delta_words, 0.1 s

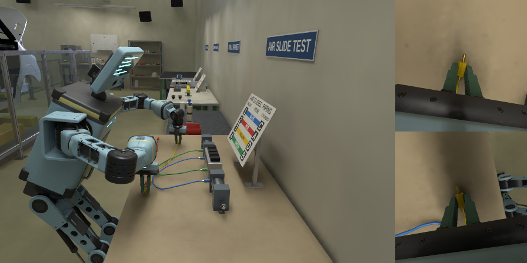R -218 612 1075, 0 98 -19, -100 1 4, 14. L -115 612 1722, 2 98 21, 99 1 -16, 14. Base. Camera 634, 1 30 96, 100 -3 0

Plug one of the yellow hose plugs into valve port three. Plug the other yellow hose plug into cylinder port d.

R left 9 up 28 tipaway 0 close 14 L left 23 up 28 near 1 tipaway 0 close 14 B500500500
